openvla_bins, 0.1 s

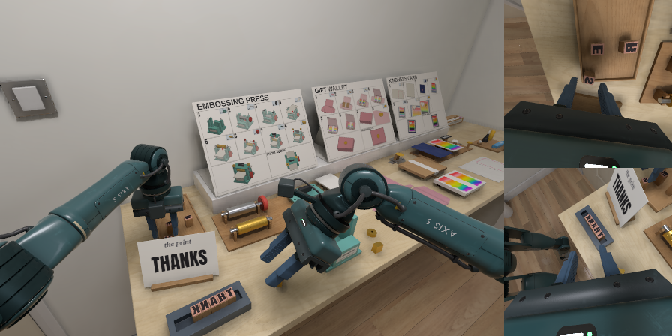R 34 175 431, -63 72 29, -14 -48 86, 40. L -225 163 633, -1 88 48, 98 -9 19, 40. Base. Camera 518, 0 -87 -49

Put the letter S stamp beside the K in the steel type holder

128 128 128 128 128 128 92 129 128 128 128 127 128 92 128 128 128
